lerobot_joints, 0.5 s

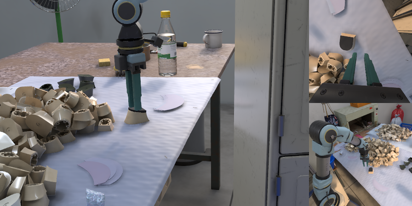R joints 14 19 7 121 -4 41 -31, 584 -190 66, -1 0 -100, -45 89 0, 21. Torso joints 581. Camera 571 878 423, -3 -95 -32, -100 5 -5
{"j1.pos": 14.4, "j2.pos": 19.2, "j3.pos": 7.4, "j4.pos": 120.6, "j5.pos": -3.8, "j6.pos": 40.8, "j7.pos": -31.4, "grip.pos": 26, "t1.pos": 581.0}

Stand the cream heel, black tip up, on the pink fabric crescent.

{"j1.pos": 18.9, "j2.pos": 18.4, "j3.pos": 5.2, "j4.pos": 118.3, "j5.pos": -2.4, "j6.pos": 43.8, "j7.pos": -32.8, "grip.pos": 100, "t1.pos": 580.9}
